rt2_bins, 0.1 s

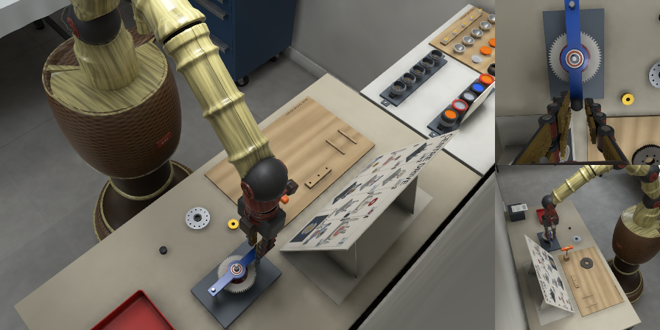R 687 -162 119, 0 -1 -100, -99 14 0, 22. Base. Camera 907 -507 1039, -34 45 -83, 79 61 1

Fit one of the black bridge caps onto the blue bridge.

0 128 128 128 128 128 128 197 128 128 128
